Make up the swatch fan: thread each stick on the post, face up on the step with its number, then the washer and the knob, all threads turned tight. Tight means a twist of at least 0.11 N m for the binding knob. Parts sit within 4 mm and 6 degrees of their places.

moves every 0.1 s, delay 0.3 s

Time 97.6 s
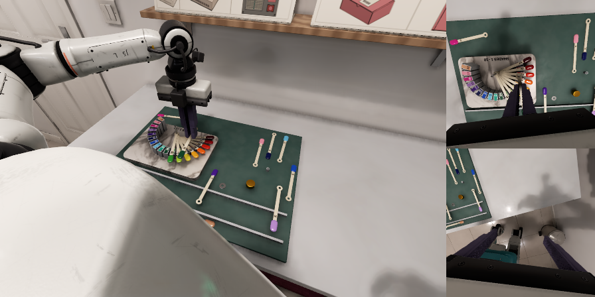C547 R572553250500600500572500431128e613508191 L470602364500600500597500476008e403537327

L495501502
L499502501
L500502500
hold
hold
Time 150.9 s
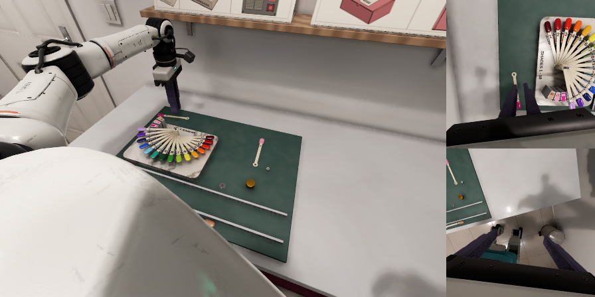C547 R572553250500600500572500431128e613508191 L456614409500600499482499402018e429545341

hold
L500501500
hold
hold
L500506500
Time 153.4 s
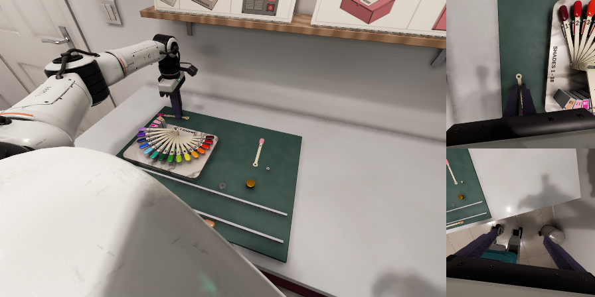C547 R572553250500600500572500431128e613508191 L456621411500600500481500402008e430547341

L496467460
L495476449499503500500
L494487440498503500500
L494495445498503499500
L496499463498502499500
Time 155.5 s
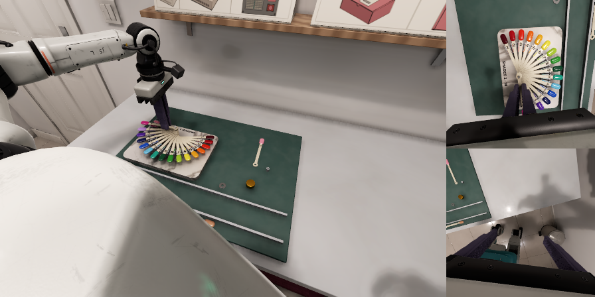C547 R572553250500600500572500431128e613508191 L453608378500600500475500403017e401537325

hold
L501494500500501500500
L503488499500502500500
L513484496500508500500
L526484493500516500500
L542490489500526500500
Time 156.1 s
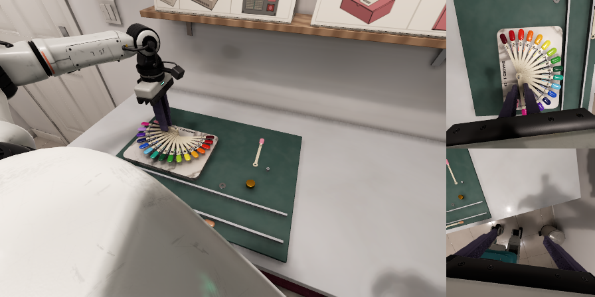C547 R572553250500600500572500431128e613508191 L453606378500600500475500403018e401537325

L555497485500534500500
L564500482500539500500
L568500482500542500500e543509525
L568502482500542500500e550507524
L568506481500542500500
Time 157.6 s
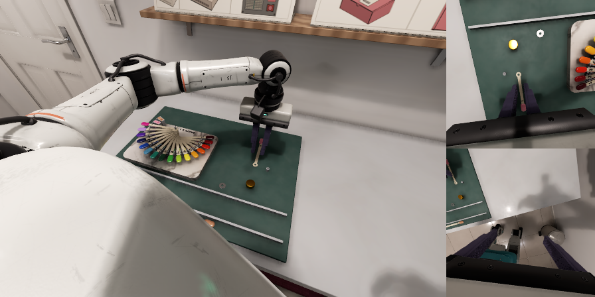C547 R572553250500600500573500431128e613508191 L529616357500600500405500531018e455551344

L500500500
hold
hold
L500506501
L499512501
L499514500
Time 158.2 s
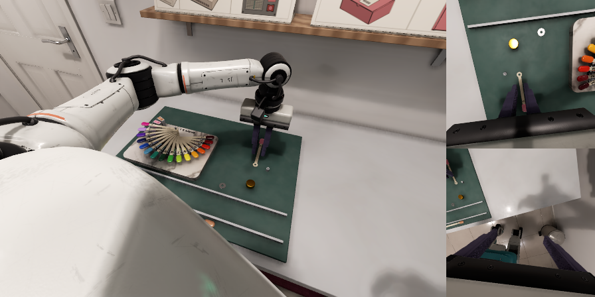C547 R572553250500600500572500431128e613508191 L529617357500600500405500531018e455551344

L500512500
L501508500
L500505500
hold
hold
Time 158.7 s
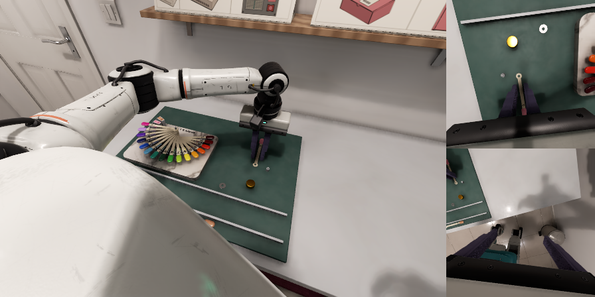C547 R572553250500600500572500431128e613508191 L529623357500600500405500531018e455554343

L500501500500500500482
hold
hold
hold
hold
hold
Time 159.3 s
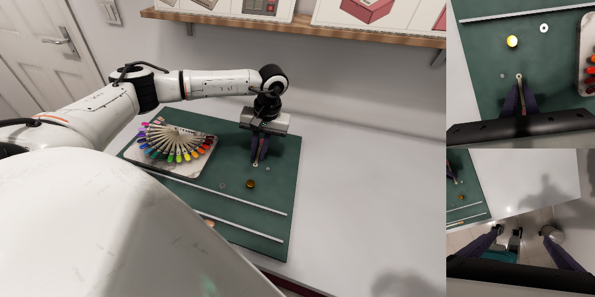C547 R572553250500600500572500431128e613508191 L529623357500600500405500531008e455554343

L500496500
L500490500
L500475501
L500463500
L500457500
L500459500
L500471500
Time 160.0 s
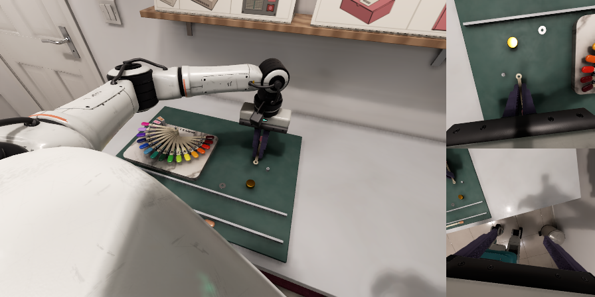C547 R572553250500600500572500431128e613508191 L529616357500600500405500531008e455550344

L500484499
L500494500
hold
hold
B500500504
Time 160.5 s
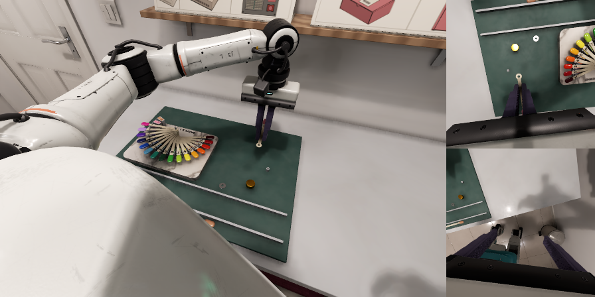C547 R572553250500600500572500431128e613508191 L529600357500600500405500531008e456545345

B500500515
B500500530
R499500501 L499500501 B500500544
L498500501 B500500556
B500500565
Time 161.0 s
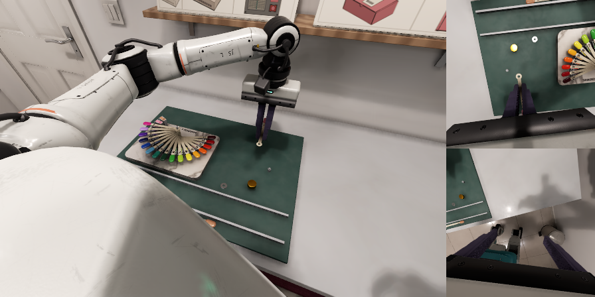C546 R572553250500600500572500431128e613508193 L529600357500600500405500531008e454545344

B500500570
R500500501 L500500500500499500500 B500500570
B500500567
R500500500 B500500560
B500500550
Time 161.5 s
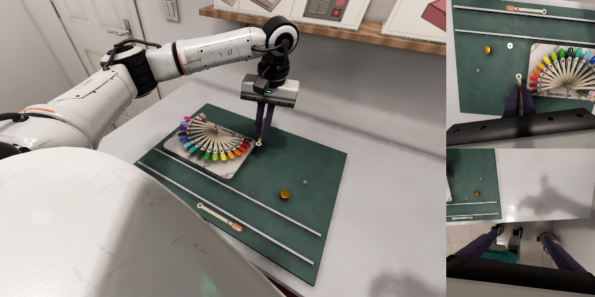C547 R572553250500600500572500431128e613508194 L528600357500600500405500531008e452545344

R500500499 B500500537
B500500523
L501500499
R501500499 L502500499500501501500
hold
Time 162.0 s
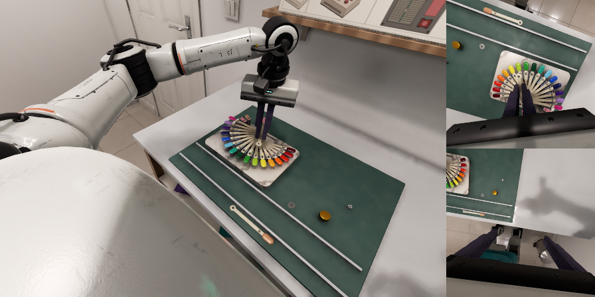C547 R572553250500600500573500431128e613508192 L528600357501600500405500530008e455545344

L500500500500500500500
hold
hold
hold
L500500504500495500500
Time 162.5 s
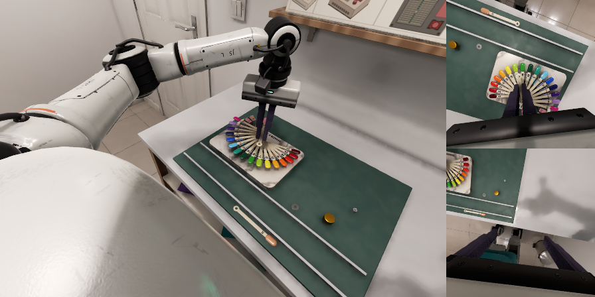C547 R572553250500600500572500431128e613508191 L529600357500600500405500531008e456545345

L500500510500487500500
L502500522500472500500
L502500533500458500500
L502501538500452500500
L502502537501453499500
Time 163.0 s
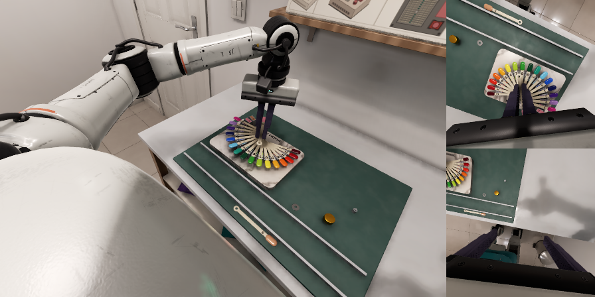C547 R572553250500600500572500431128e613508191 L529600360500600500401500516008e457545345

L502504526501466500500
L501506515501481500500
L500506506501492500500
L499504502
hold
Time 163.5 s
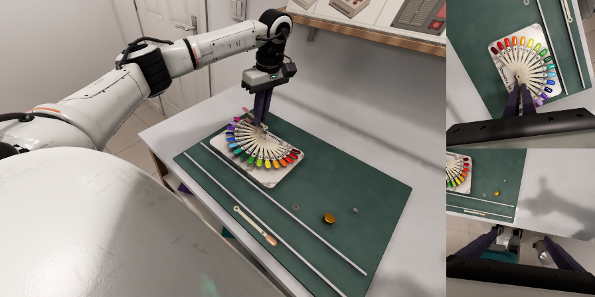C547 R572553250500600500572500431128e613508191 L530601377500600499417499444008e464544344

L500501500
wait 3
L500501499
L500502499
L500503499
L500505500
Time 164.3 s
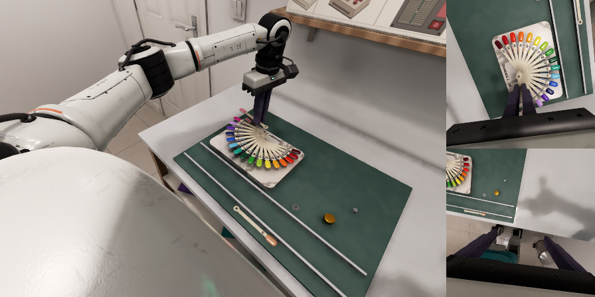C547 R572553250500600500572500431128e613508191 L530603378500600500419500441008e464545344

L500509500
L500512500500500500513
L500509500
hold
hold
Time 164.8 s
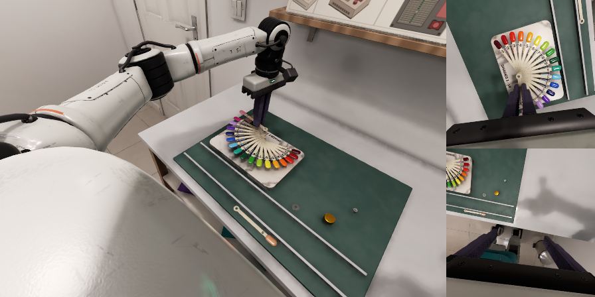C547 R572553250500600500572500431128e613508191 L530606378500600500419500441008e463546344

hold
hold
hold
hold
hold
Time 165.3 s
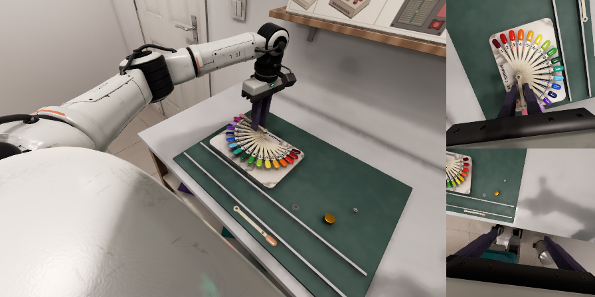C547 R572553250500600500572500431128e613508191 L530608378500600500419500441021e463547344

L500494499
L499488498500498500500
L498485493500490500500
L497486486500481500500
L496491476500469500500
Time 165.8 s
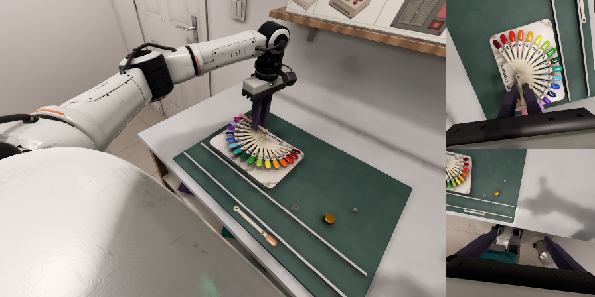C547 R572553250500600500572500431128e613508191 L530605377500600500420500440021e463546344

L494497467500458500500
L493500462500451500500
L492501460499448500500
L492501460499448500500
L492501460499448500500
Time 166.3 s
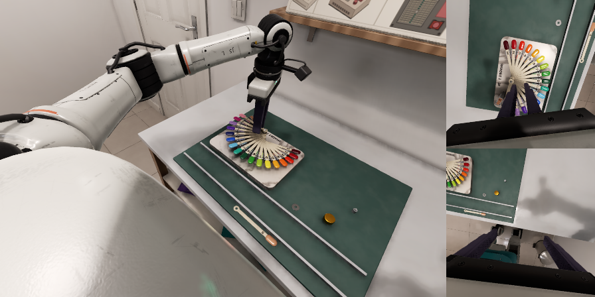C547 R572553250500600500572500431128e613508191 L527601361500600501481501402021e455547344

L492500460499448500500
L492500460499447500500
L492500460499447500500
L493500460499448500500
L493502460499448500500
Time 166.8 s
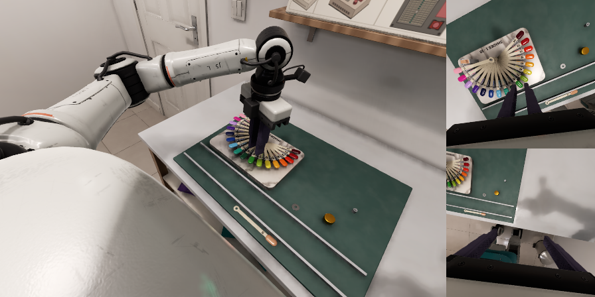C547 R572553250500600500572500431128e613508191 L523601341500600501564501423021e449551344

L493503460499448500500
L492509460499447500500
L492519460499447500500
L493526464499451500500e503515496
L494528470499459500500
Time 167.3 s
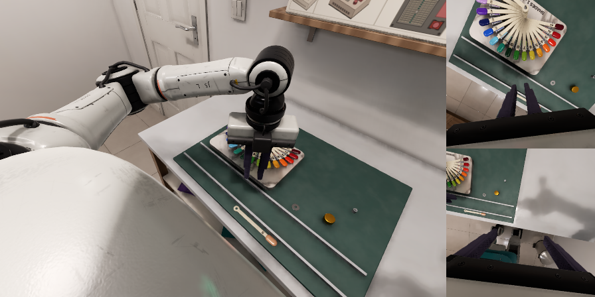C547 R572553250500600500572500431128e613508191 L518603319501600501600499510021e450555343

L496524478499471501500
L498515487499484501500
L499507495499493500500
L499504499
L500502500500499500500
